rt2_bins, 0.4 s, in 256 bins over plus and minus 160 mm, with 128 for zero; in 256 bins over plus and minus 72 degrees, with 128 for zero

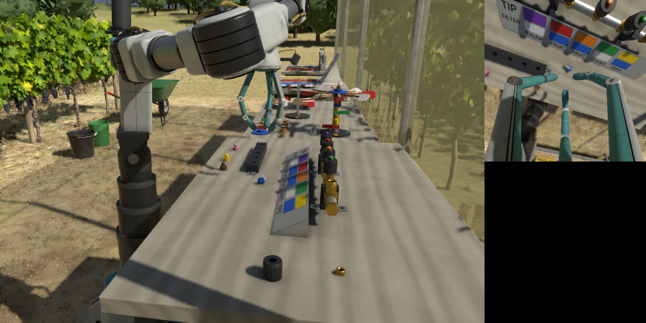R 353 -242 158, 0 0 -100, -53 -85 0, 37, tips 0 -25 199, 22 12 199, -21 12 198. Base. Camera 80 -1193 387, 21 93 -31, 98 -22 0

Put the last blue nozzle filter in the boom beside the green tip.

0 128 128 71 128 128 128 199 128 124 129 132 131 129 124 131 129 128 128 128
